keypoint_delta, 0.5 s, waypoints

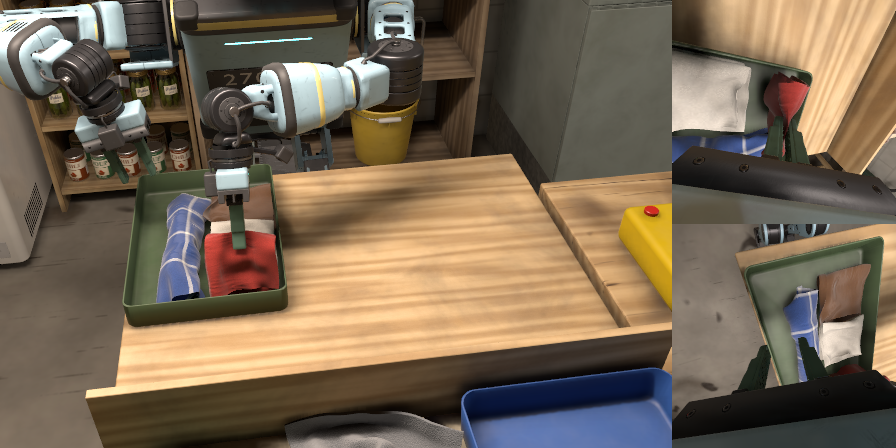R -361 699 1039, 23 97 3, 96 -23 13, 40. L -166 726 878, 5 91 -41, 12 -42 -90, 6. Base. Camera 832, -1 62 78, 100 1 0

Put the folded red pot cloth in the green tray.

R500500500 L494528543501497496502494485 B500500500
